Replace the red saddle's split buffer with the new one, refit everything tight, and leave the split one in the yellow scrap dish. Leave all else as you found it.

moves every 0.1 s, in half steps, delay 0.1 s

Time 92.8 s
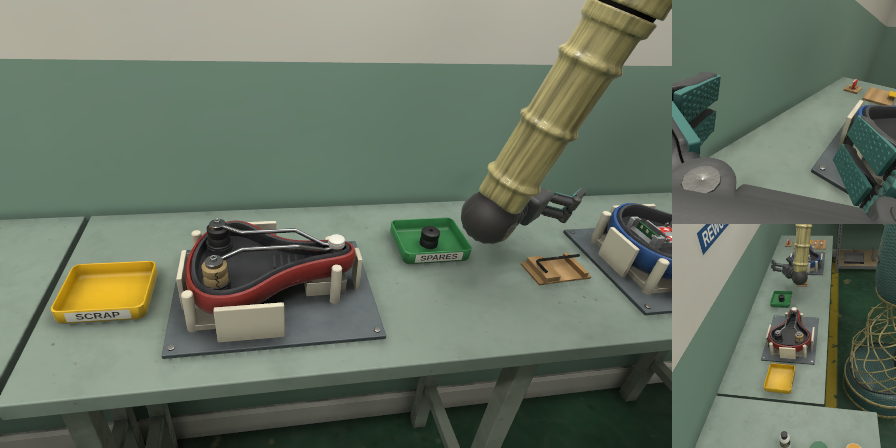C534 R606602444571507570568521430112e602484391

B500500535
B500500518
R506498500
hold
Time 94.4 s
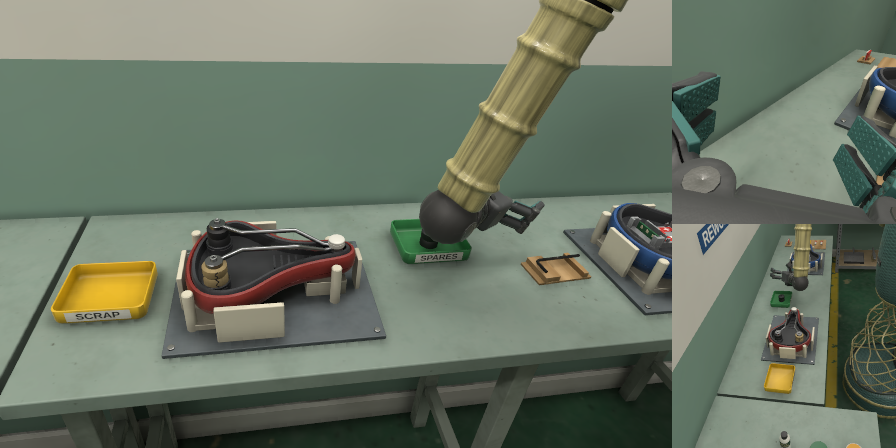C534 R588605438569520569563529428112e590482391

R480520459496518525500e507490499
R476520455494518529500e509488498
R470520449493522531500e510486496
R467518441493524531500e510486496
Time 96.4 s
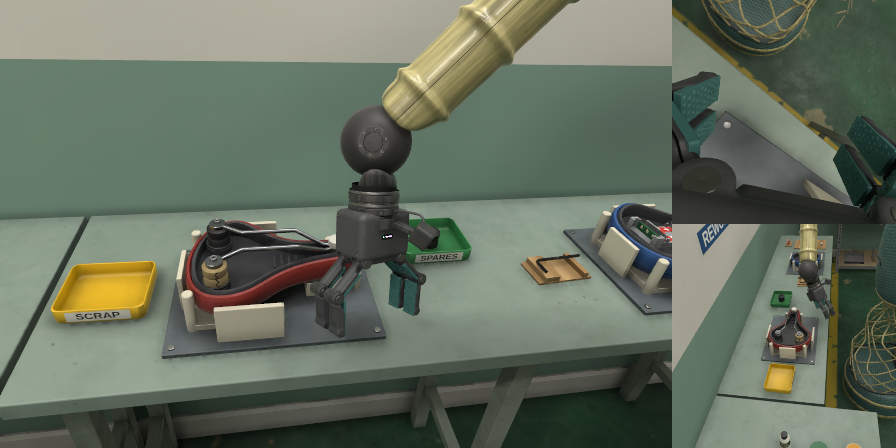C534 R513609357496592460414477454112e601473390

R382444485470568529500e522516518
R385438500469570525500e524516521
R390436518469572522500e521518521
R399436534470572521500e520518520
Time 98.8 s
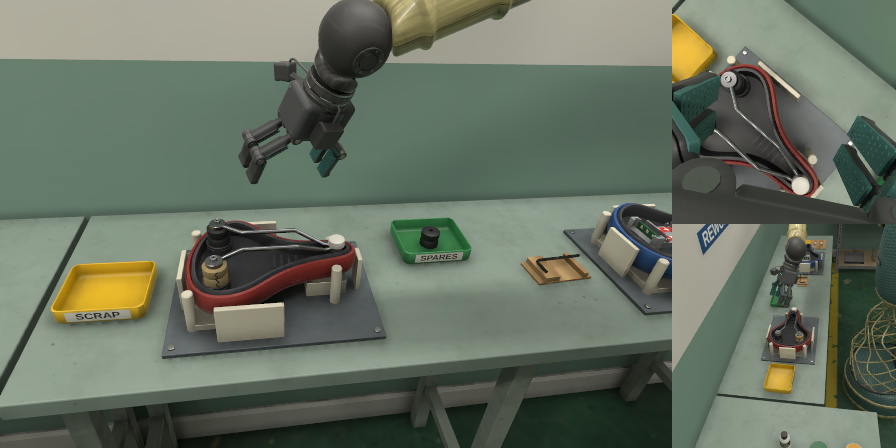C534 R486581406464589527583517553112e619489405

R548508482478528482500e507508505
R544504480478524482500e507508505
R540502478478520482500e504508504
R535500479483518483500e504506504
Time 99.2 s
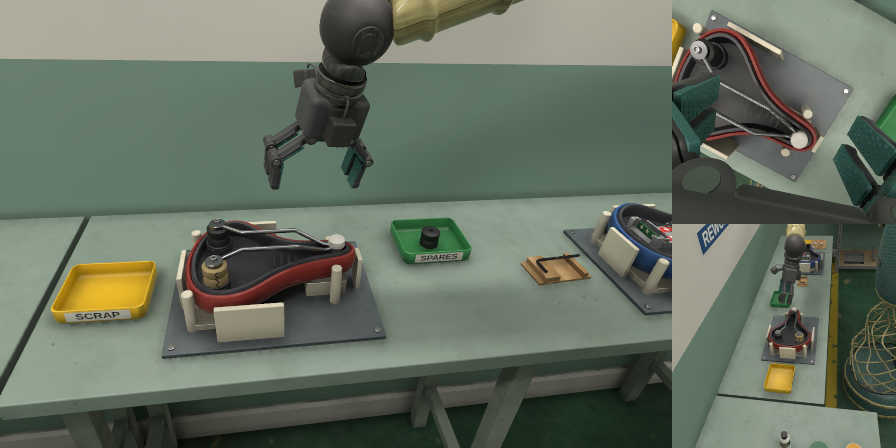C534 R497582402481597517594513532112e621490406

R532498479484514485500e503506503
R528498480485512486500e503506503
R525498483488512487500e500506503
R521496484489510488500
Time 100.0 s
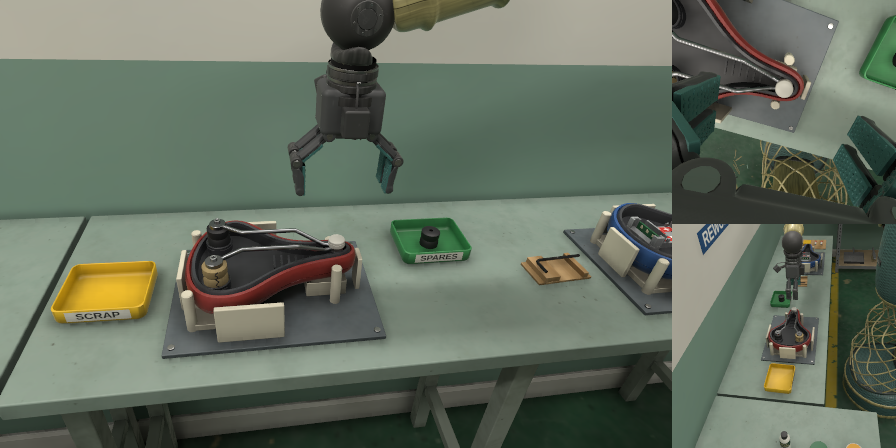C534 R507581395499600501599501515112e623492407

hold
hold
hold
R499512501499500499460
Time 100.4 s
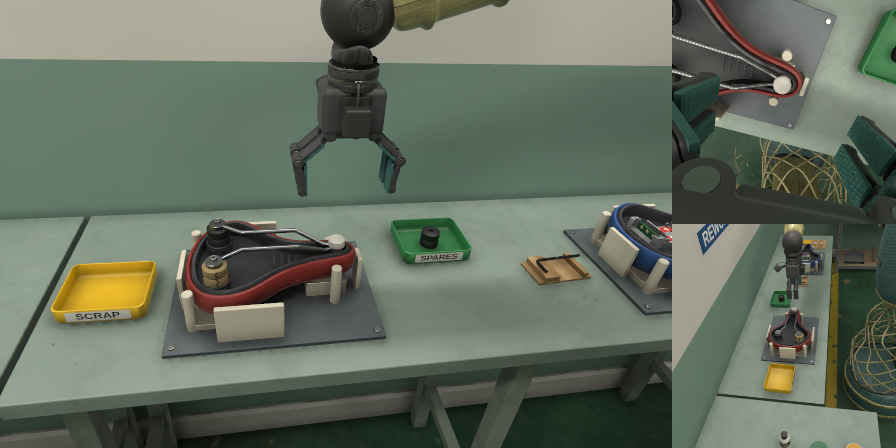C534 R507581394500600500599500515112e623492407

R497526503499500499460
R497546503499500499460
R496558504
R494562502
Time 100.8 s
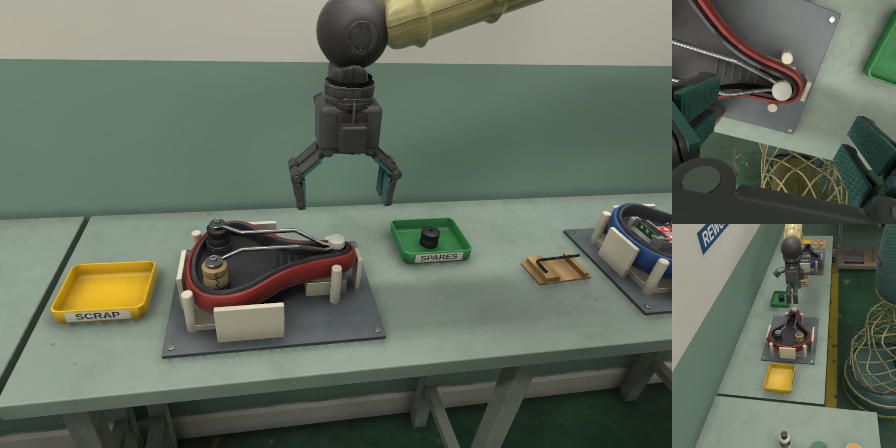C534 R507588395501600499599499515112e621495408

R497560503
R499548501e495530510
R500536500501502501460
R500522500501502501462
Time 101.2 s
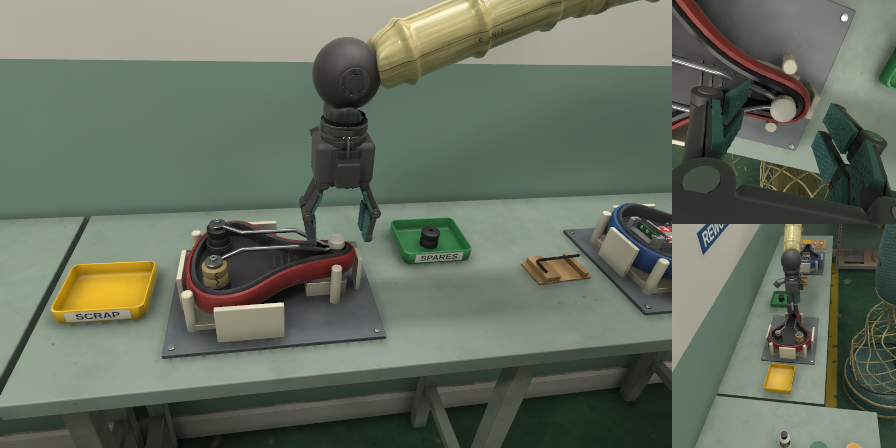C534 R506601396501600500599499514067e618503410

R500512500500500500500
R501508499
hold
hold
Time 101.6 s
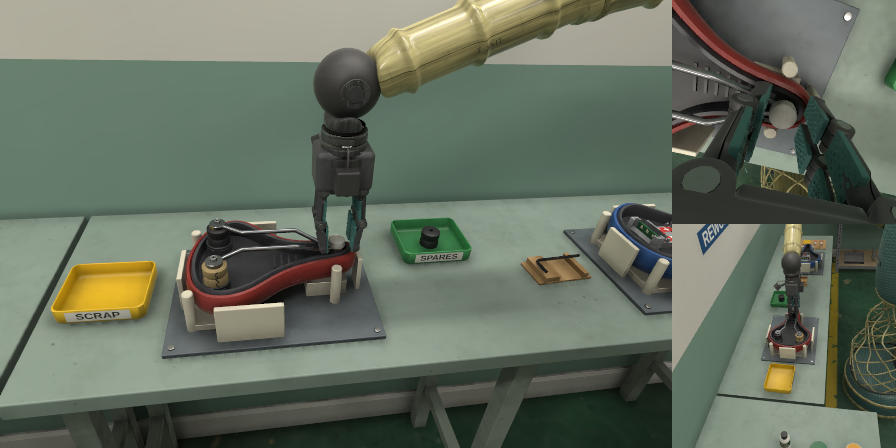C534 R506603396500600500599500514035e618503410

R500502500500500500464
hold
hold
hold
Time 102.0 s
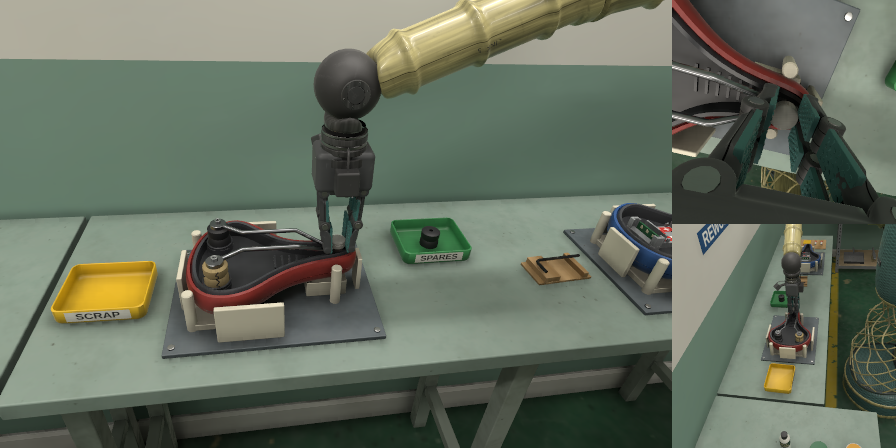C534 R506603396500600500599500514022e618503410

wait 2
R500500500499520499500
R500500500499542499500
R500500500501560499500
R500500500501572499500
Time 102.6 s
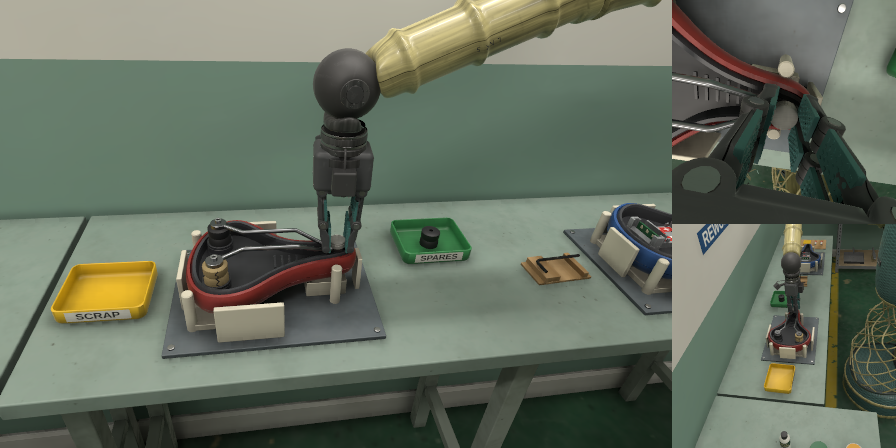C534 R506603395500600499600500500022e617502410

R500502500500578497500
R499502501500576497500
R499506501501566499500
R499504501501550499500e493486493
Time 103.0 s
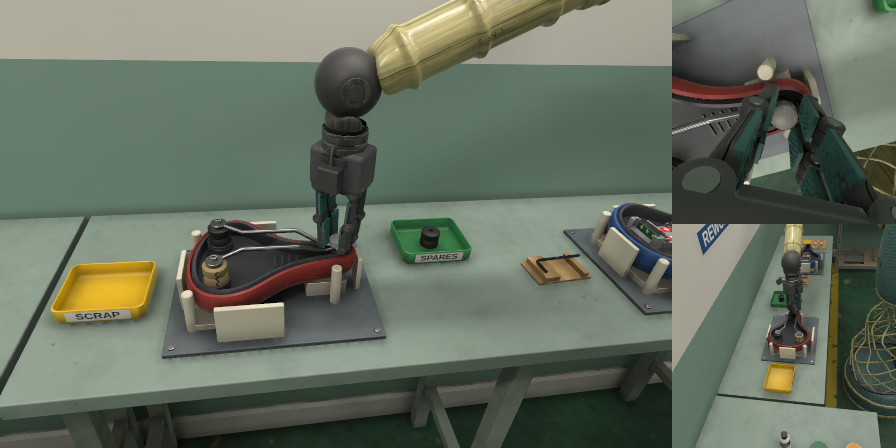C534 R506602395500600499585499447022e615496407

R500504500501528499500
hold
hold
R500502500
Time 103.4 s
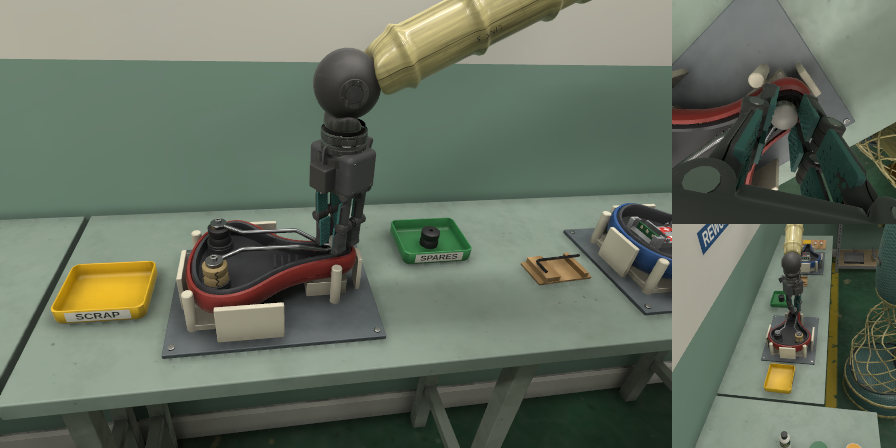C534 R506602395501600500569499428022e614494406

R500498500
R500496500
R500494500
hold
hold
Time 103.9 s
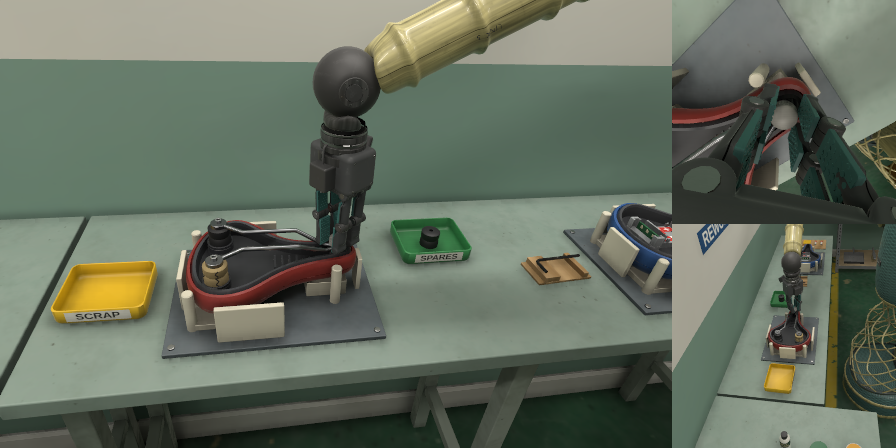C534 R506602395501600500570499428022e614493406

hold
R500502500500498500500
R500504500500494500500
R500504500499478501500
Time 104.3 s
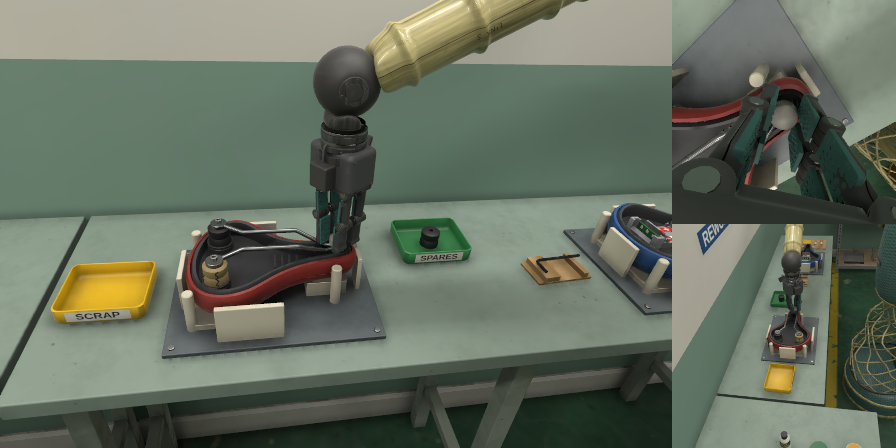C534 R506602395501600500571499429022e614493406

R500504500499458501500
R500504500500436500500
R500504500501420501500
R500504500500418500500
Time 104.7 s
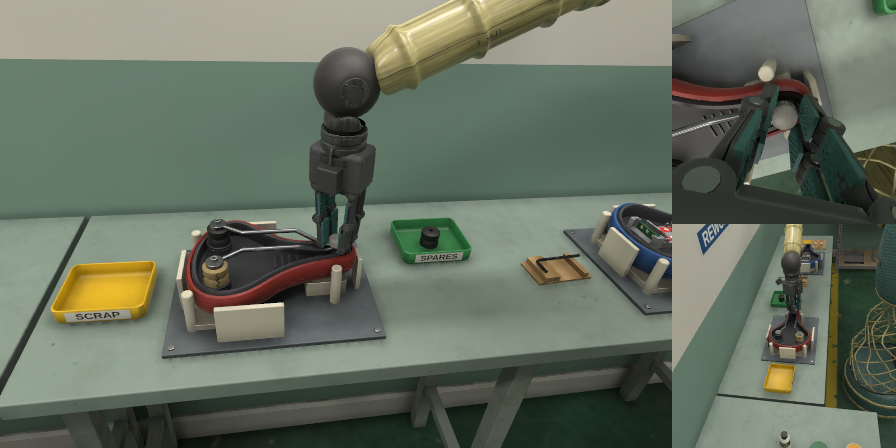C534 R506602396500600500591500460022e616497408

R500504497500422500500
R499504499499442501500
R499504499499464501500
R499504499500482500500
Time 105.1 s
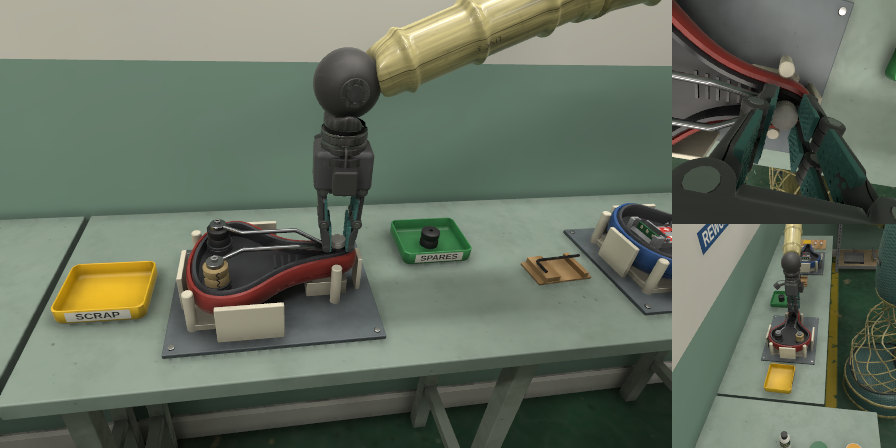C534 R506602396500600499600500509022e617502410

hold
hold
R501504499
R501504499500502500510
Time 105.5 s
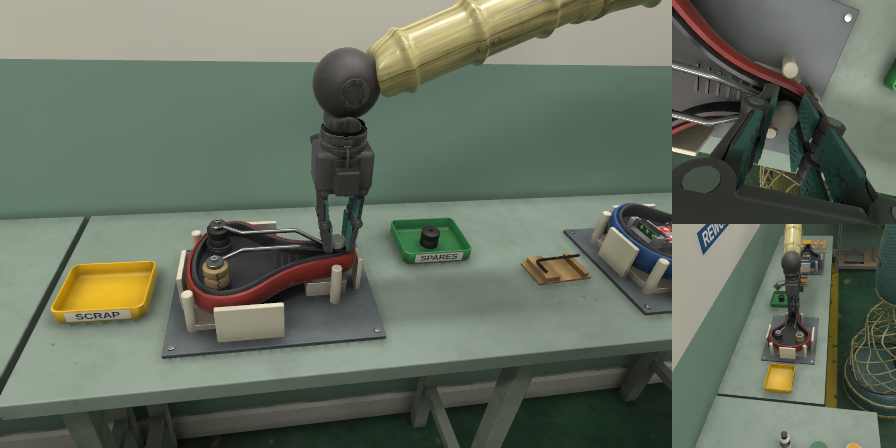C534 R506602396501600500599499515022e617503410

hold
hold
hold
hold
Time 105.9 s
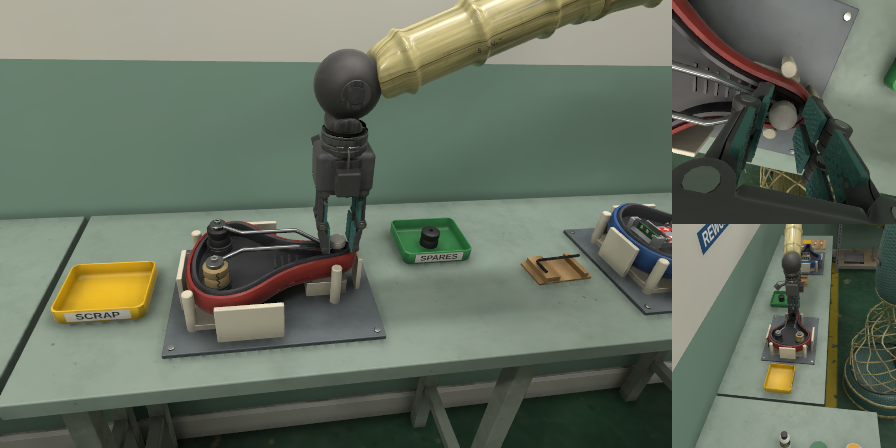C534 R507603396501600500599499514032e618503410

hold
hold
R499504499
hold
hold
R499504499500500500468
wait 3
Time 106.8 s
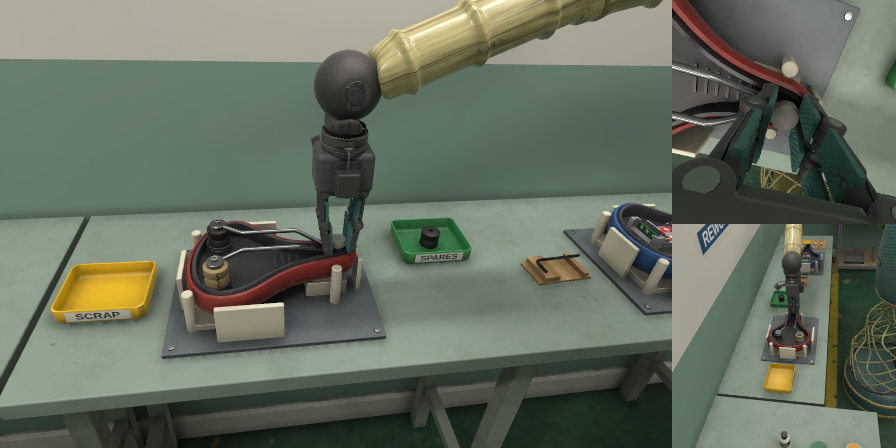C534 R506603395500600500599500514023e618503410

hold
hold
R500502500499480499500
R500502500499458501500
R500502500499442501500
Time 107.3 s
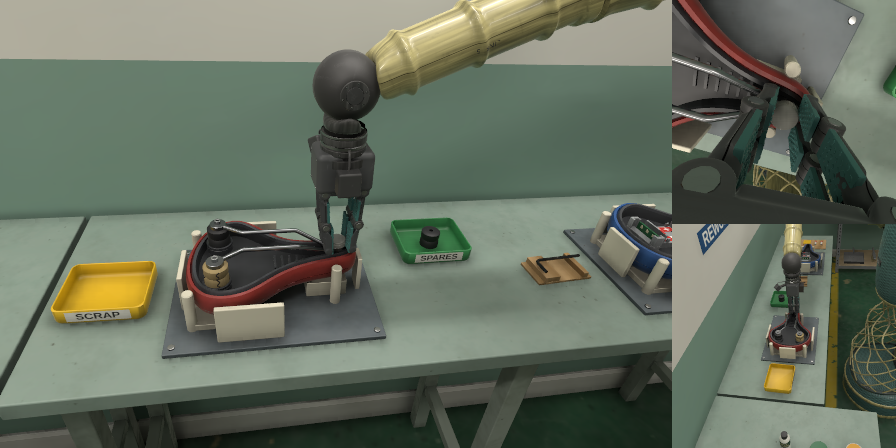C534 R506603395501600500597499525023e617504410

R500502500500430500500
R499504499500424500500
R499506499500424500500
R500508497499430499500
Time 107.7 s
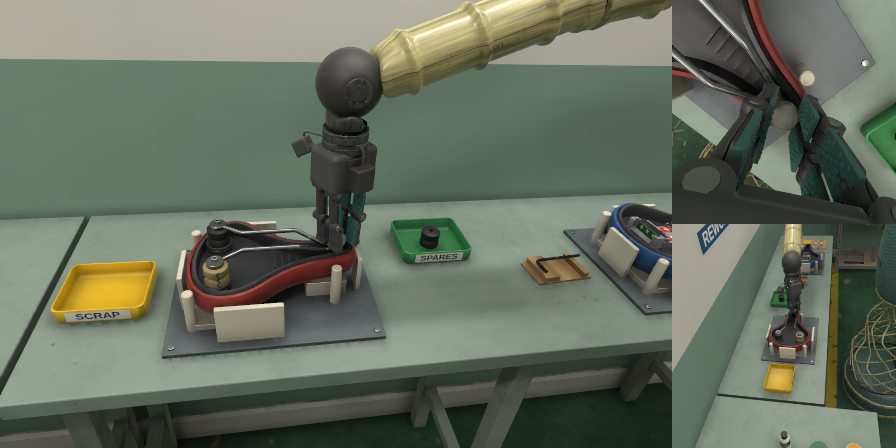C534 R507602396500600500573500569022e619507412

R497506497499448499500
R499504499499472499500
R500502500500490500500
hold
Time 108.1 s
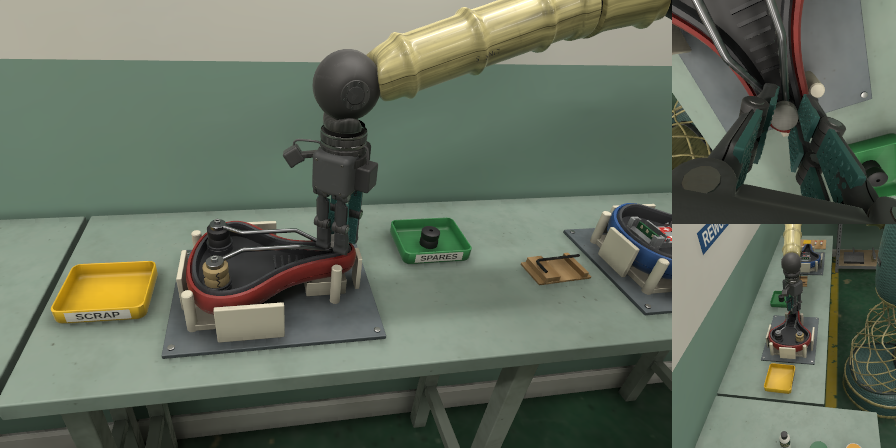C534 R506603396501600500547500588022e619510413

hold
R499500499
R499498499
R500496500
R500494500
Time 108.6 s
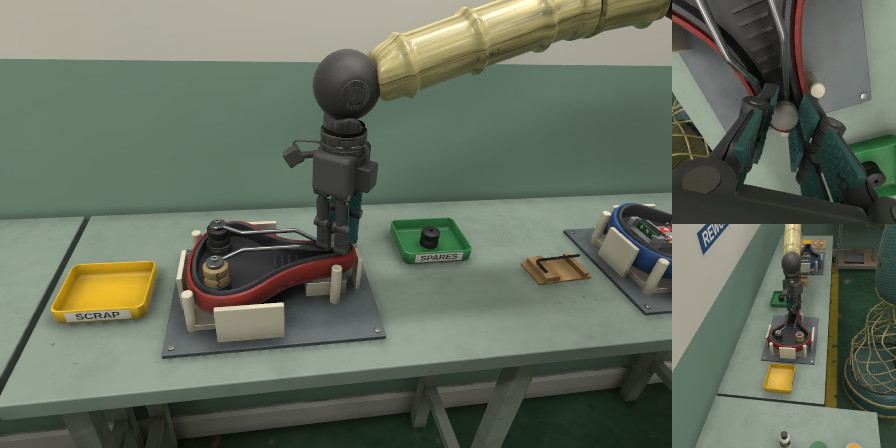C534 R506603396501600500546500589022e619510413

hold
hold
hold
R507492499
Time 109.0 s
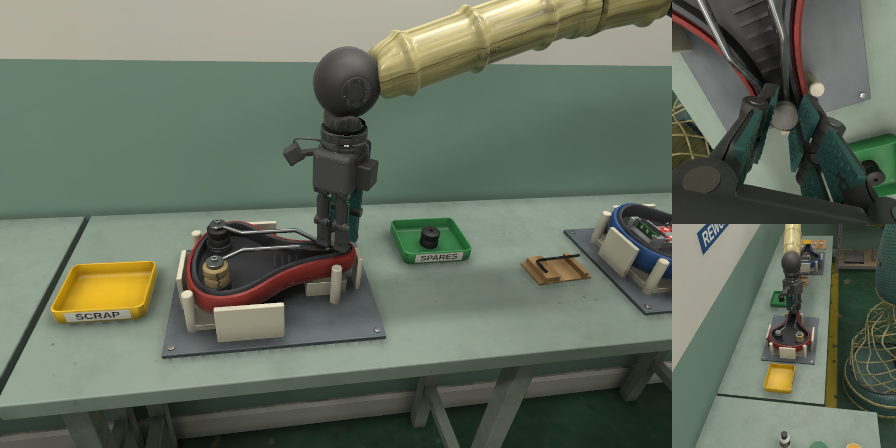C534 R506602396501600500546500589022e620510413

R521484500500502500500
R548478503500506500500e551490506
R575482506500512500500
R595502507500514500500
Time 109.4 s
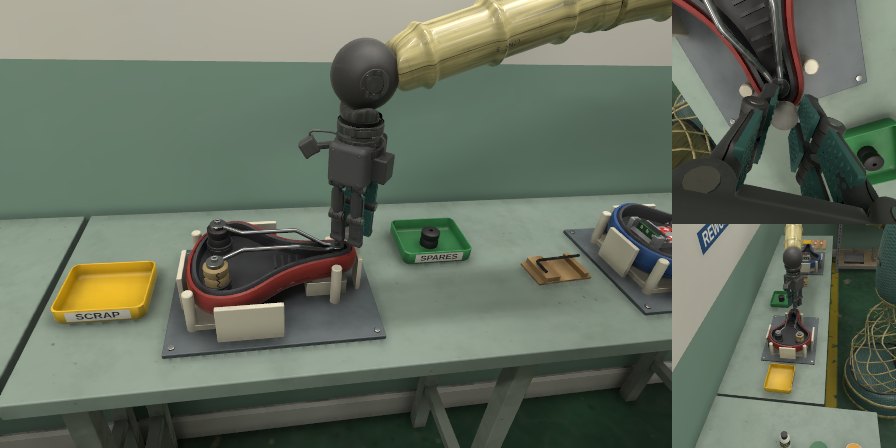C534 R514599396500600500549500587022e626508413

R597526507499516499500
R579558505499512499500
R559582503499506499500
R542588502e525548513
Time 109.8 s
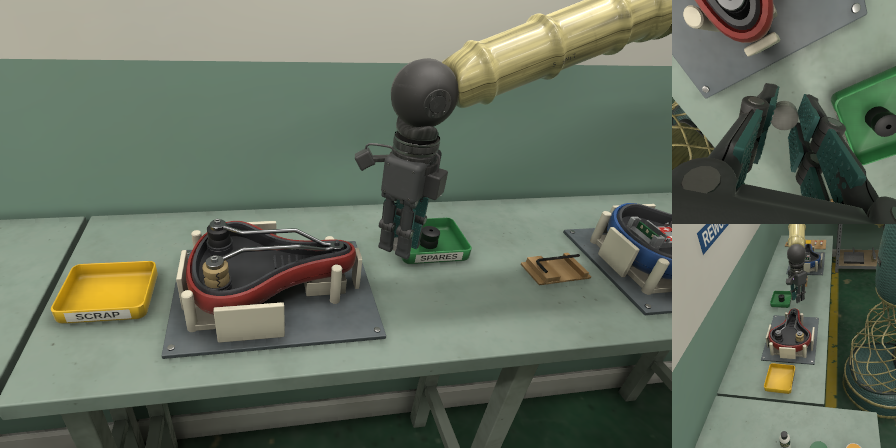C534 R533608397500600500558500582022e643509415

R527578500
R514560501
R504540499
R501524499
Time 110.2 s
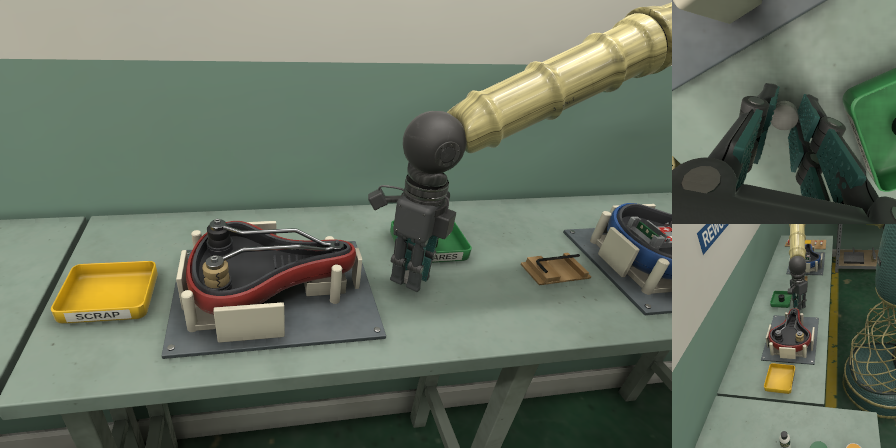C534 R538623398501600499558500581022e647518417

R500514500
R500506500
hold
hold
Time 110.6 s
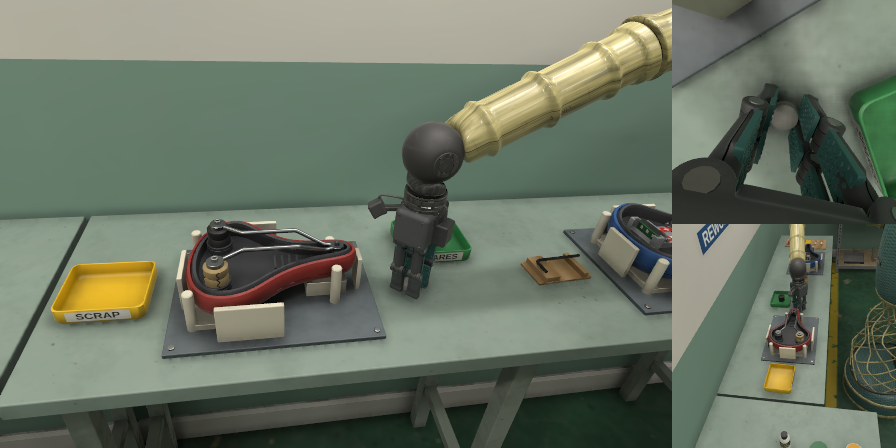C534 R538626397501600499558500581022e646520418

hold
hold
R497500500
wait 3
R499480499500500500511
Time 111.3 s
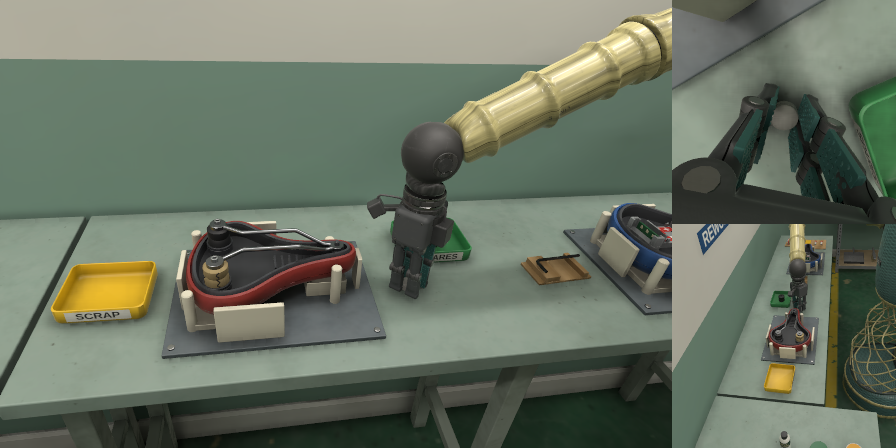C534 R538626397501600499558500581022e646520418

R499454499500502500500
R497422497499510499500
R493396495497520497500e509446486
R479386492496536496500e495438483
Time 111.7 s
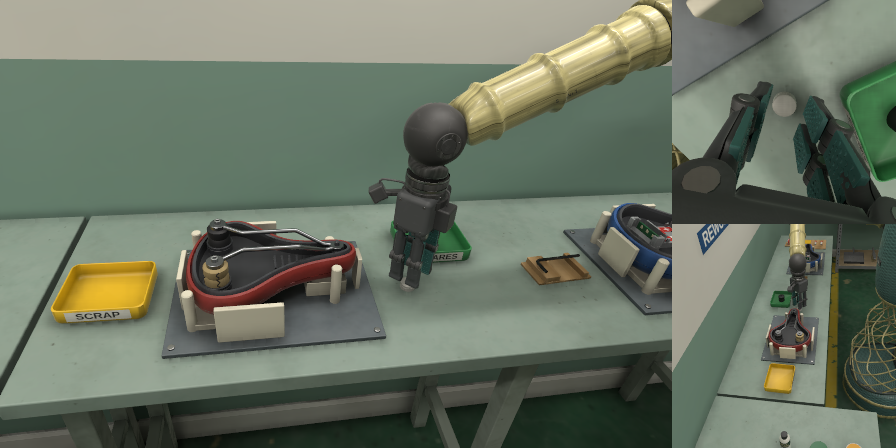C534 R538616397501600499561500579034e647514416

R461394489495552494500e470440481
R427424490495566494500e434452483
R396456494496576496500e404470486
R375482498497580497500e383484483
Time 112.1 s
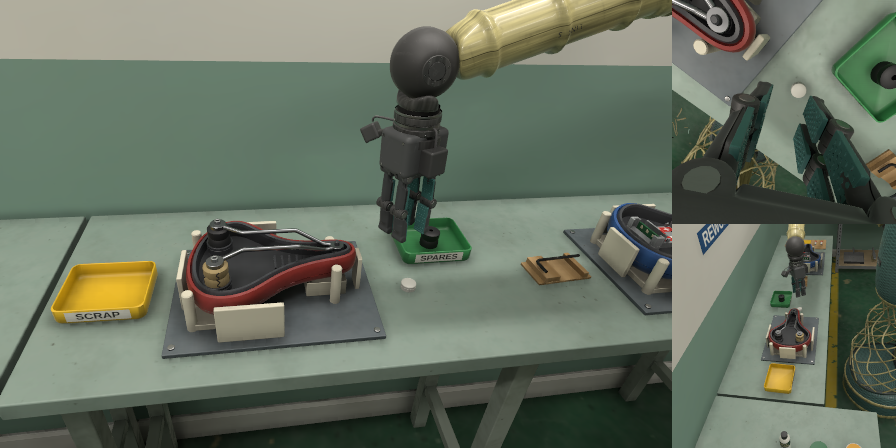C534 R529594395502600495586500551034e641501413

R367494501499582499500e377490479
R362500502500584500500e374492473
R361500506501584499500e373496466
R362502508501582499500
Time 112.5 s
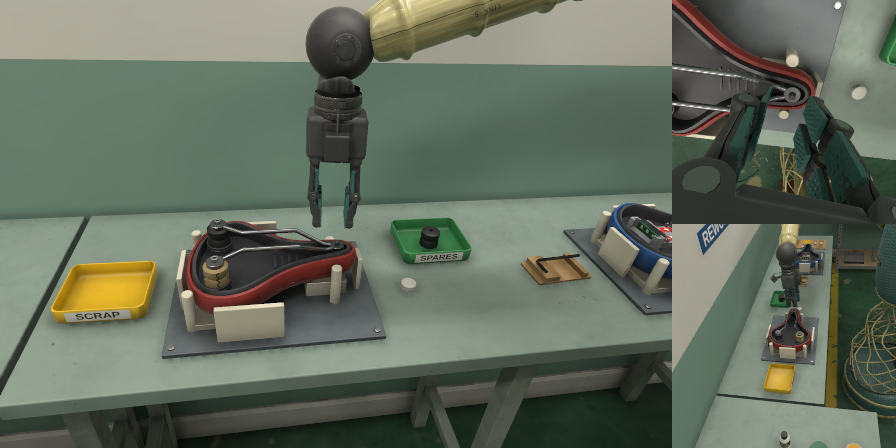C534 R500591396500600493600499491034e614498408

R363502509503582500500
R369500509503580500500
R381500507501574501500
R409502506503556503500
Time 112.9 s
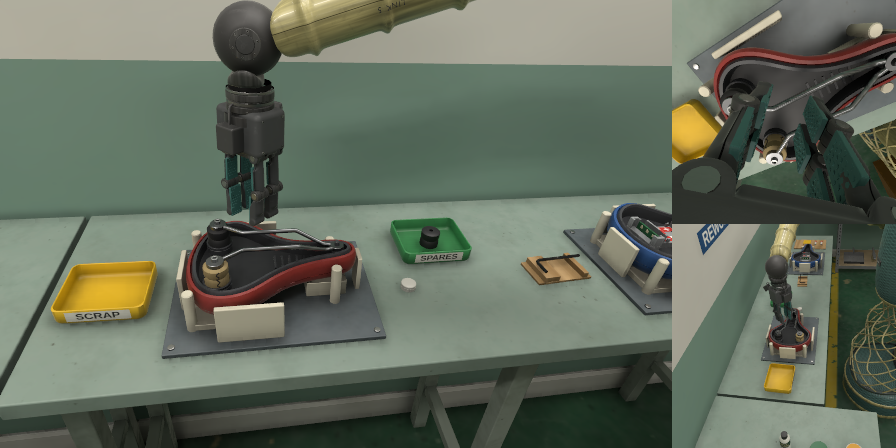C534 R470591398498600494575498434034e587499397

R443502508504536502500
R474500504501518501500
R492500500
hold
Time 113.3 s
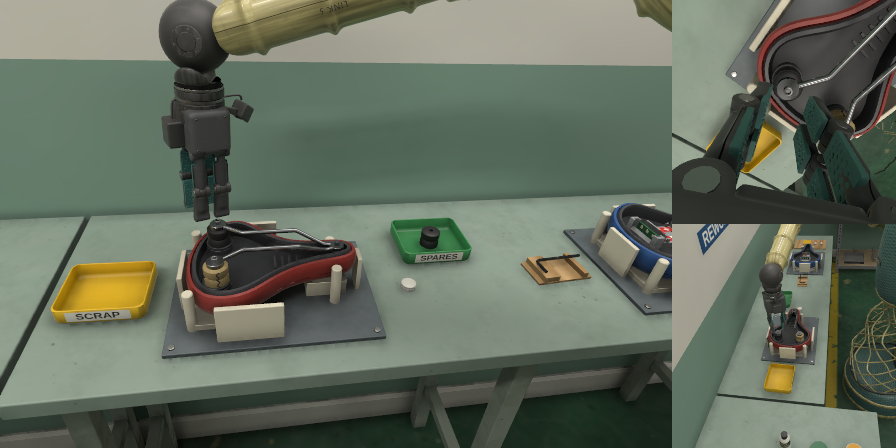C534 R456591399496600496552499415034e574502391

hold
R501500501
hold
R503500503
hold
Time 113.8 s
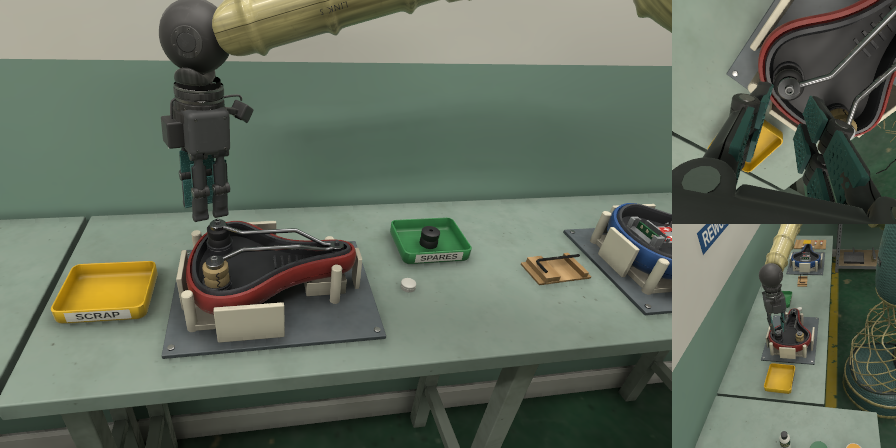C534 R456591399495600496552499415034e574502391

hold
R500500500
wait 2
R501508499500500500484
R500518497501500501500
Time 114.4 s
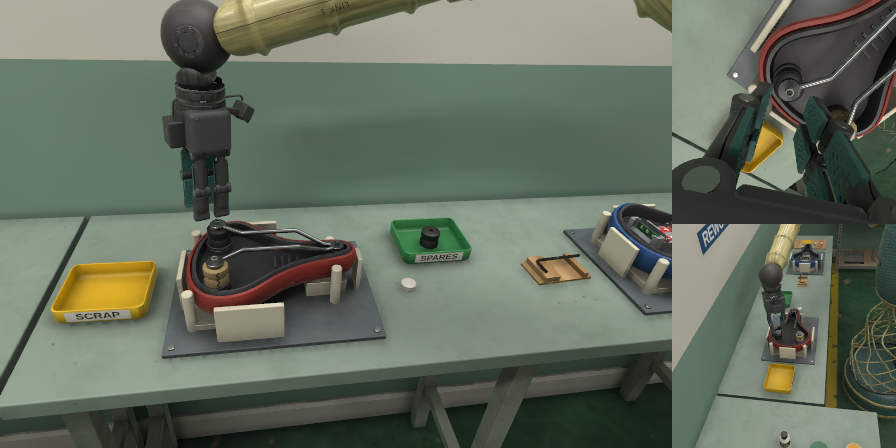C534 R456591399495600496552499415033e574502391

R499528499
R500532497
R501524499
R500514500
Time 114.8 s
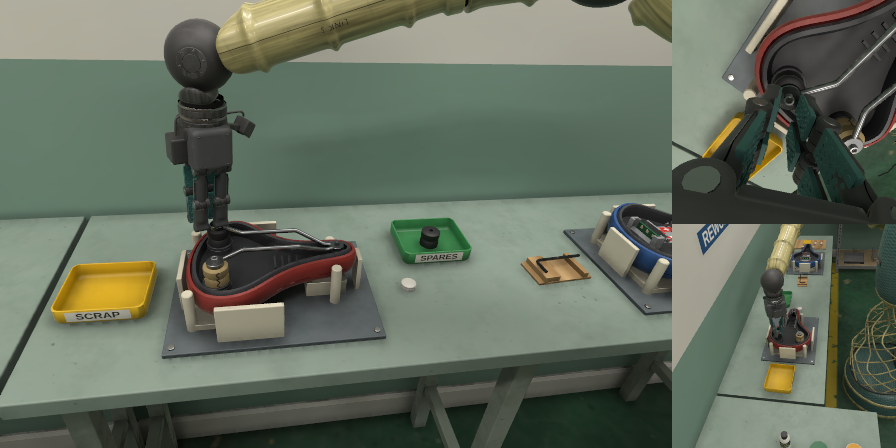C534 R456598399495600497552500415018e574504392

hold
hold
R500508500500500500500
hold
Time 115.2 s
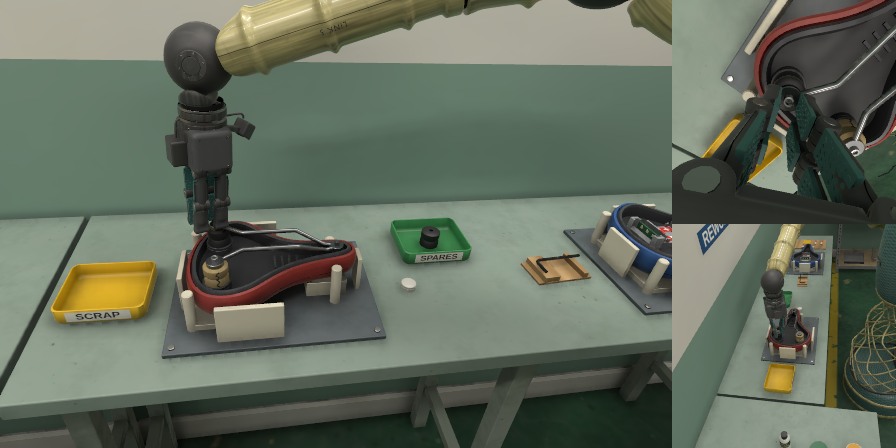C534 R456598399495600497552500415017e573504391

R500508500500496500491
R501508499500482500491
R503508497500462503484
R507506493500432503500
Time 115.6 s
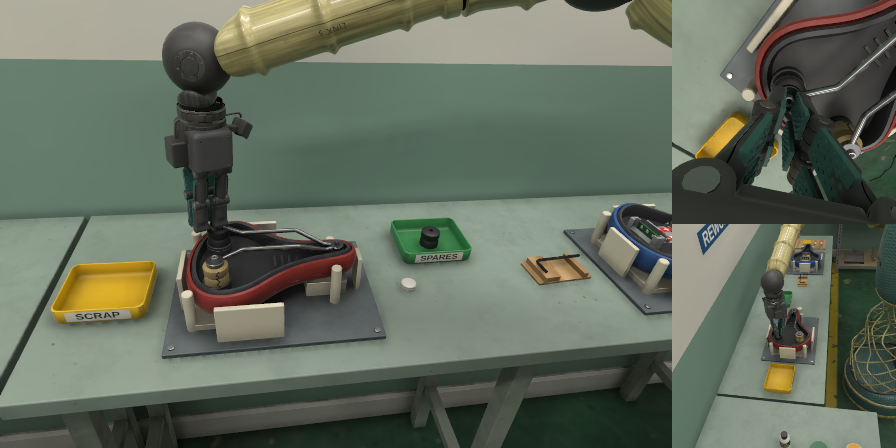C534 R456598398496600497560500420008e573505392

R510506494499408501500
R512506495499398501500
R513506496499394501500
R511506498500394500500
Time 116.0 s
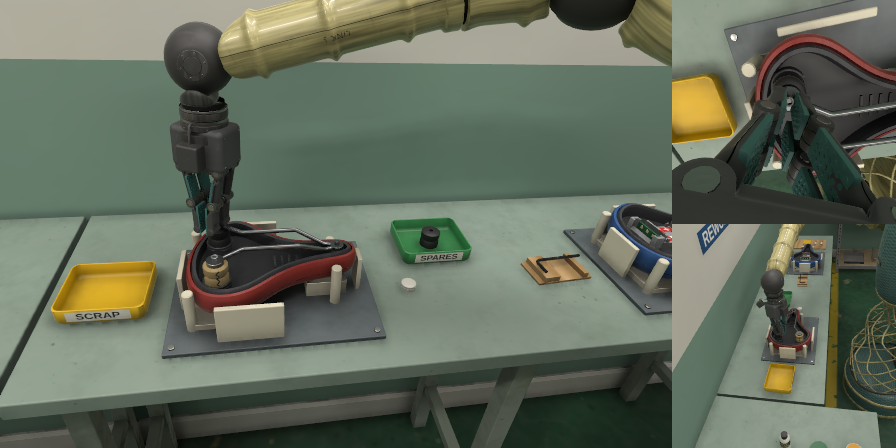C534 R459598397499600494597500476008e575511395

R511506501500396500500
R511506503499394501500
R511504506499394501500
R509504508499396501500
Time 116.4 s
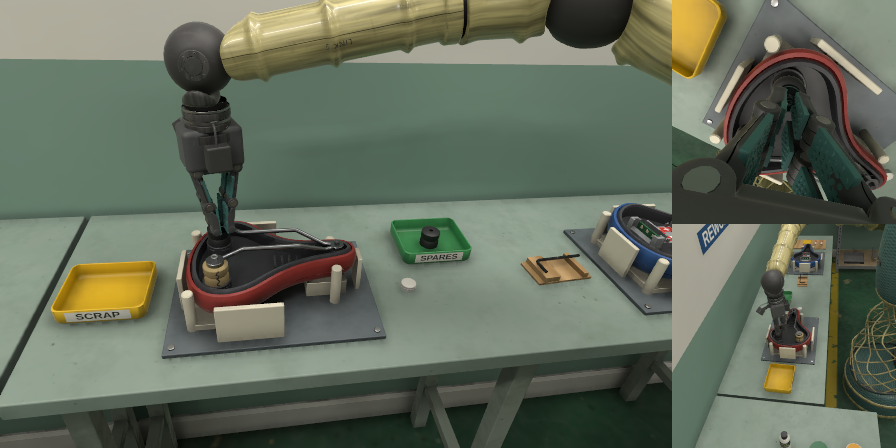C534 R461598398503600495585500553008e577516398

R507504507500394500500e505552514
R505504509500394500500e506562516
R502504511499398501500e504542510
R501504513500400500500
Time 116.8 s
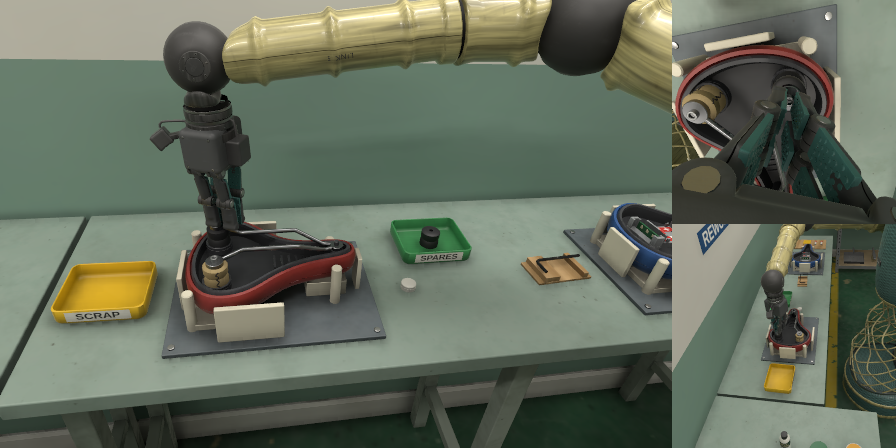C534 R463598400506600499521500598008e578525400

R499504511500398500500
R497504511500398500500
R494504511500400500500
R492504509501400501500
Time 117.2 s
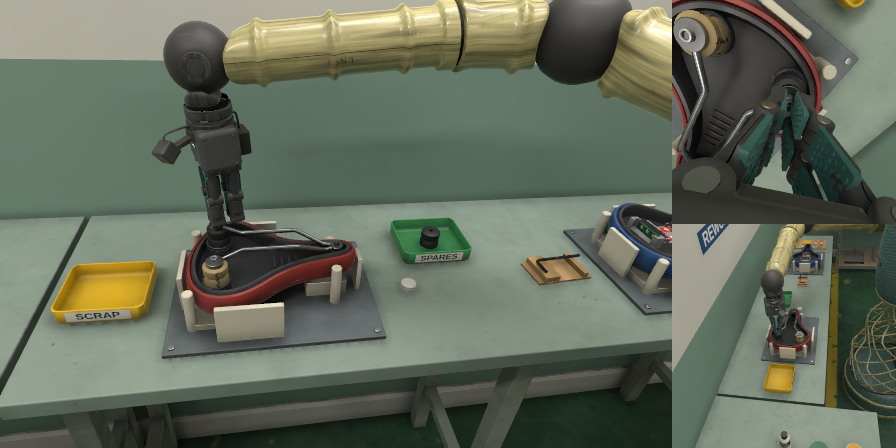C534 R462598402505600503448500585008e579528401

R491504508501400501500
R491504505500400500500
R490504504500400500500
R489504499501398501500
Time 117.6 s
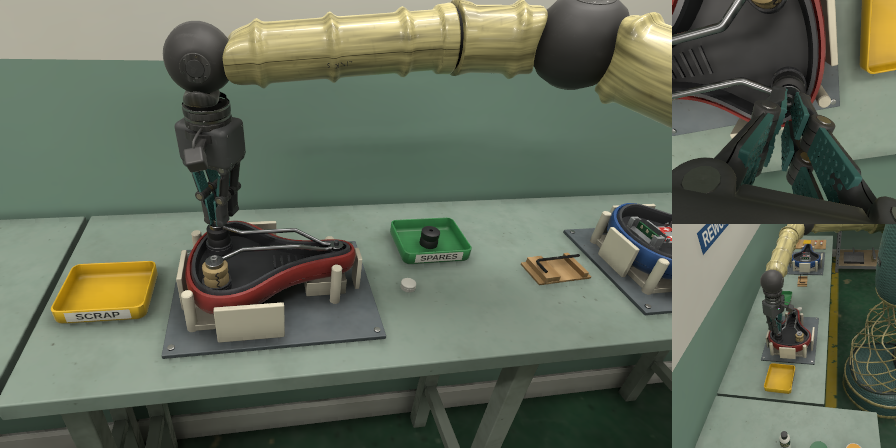C534 R460598404502600506404500526008e579530401

R489504499500398503500
R489504497499400501500
R490504495500400500500
R492504491501398501500
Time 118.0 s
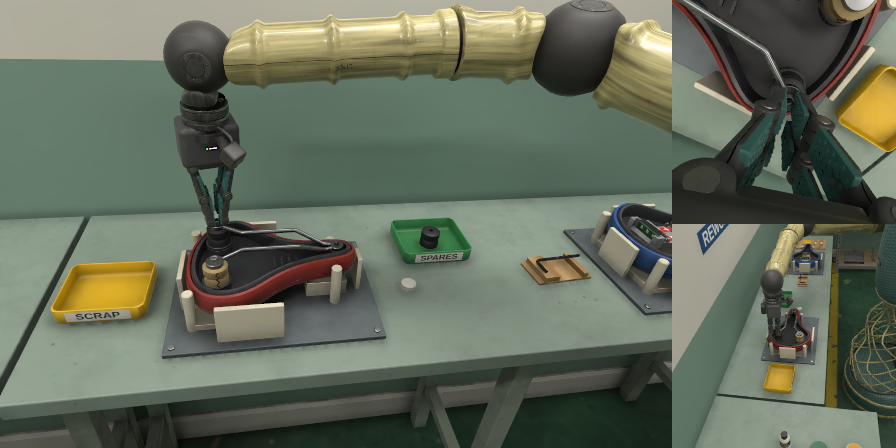C534 R458598404498600505412500452008e579532402

R494502490501398501500
R495504491500412503500
R498504494499450501500
R500504497500484500500
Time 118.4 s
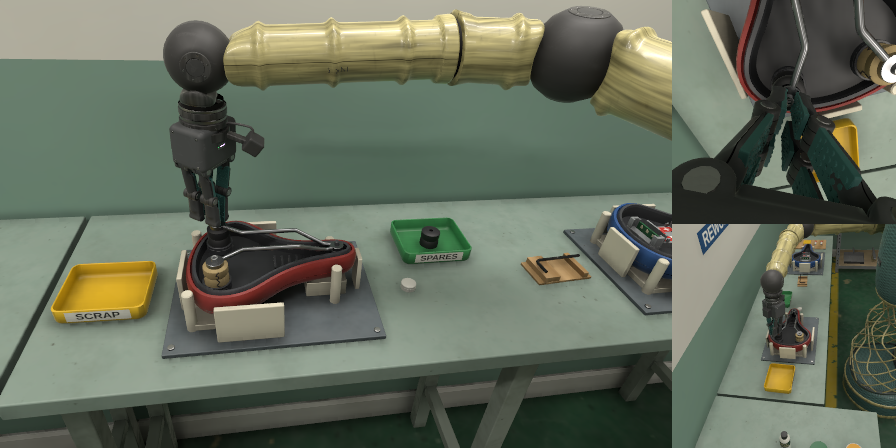C534 R456598402495600502461500408008e579534402

R500504500
hold
R501504501500504500510
R501502501500520500500
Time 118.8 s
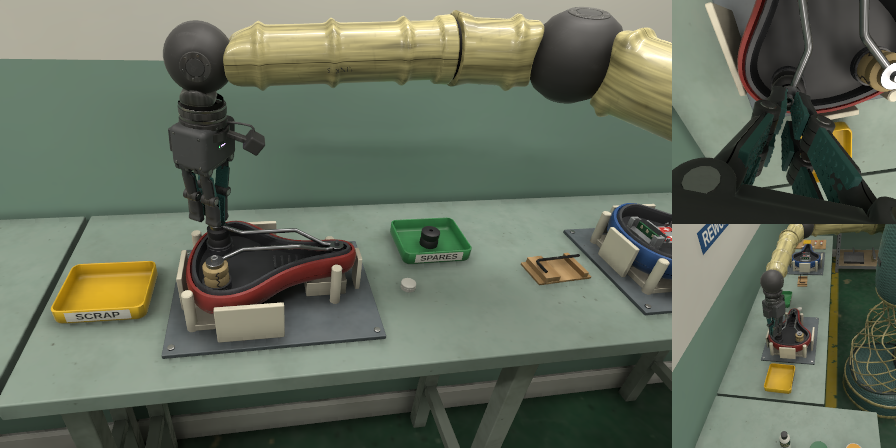C534 R456598402495600502463500407008e579535402

R503502503500540500500
R505496506500568500500
R507494507500592500500e500494500
R508496506499600499500e499494499
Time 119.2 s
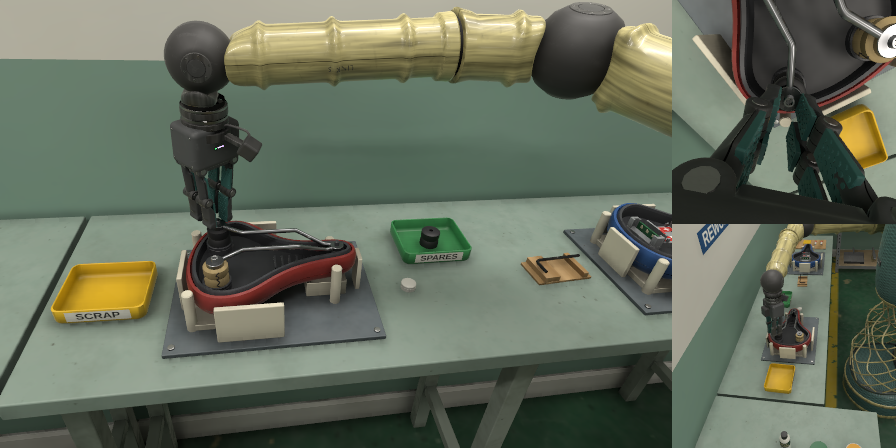C534 R457598403496600504430500429018e579533402

R510500505499600499500
R511500503500600497500
R514500501500600497500
R513498499500600500500
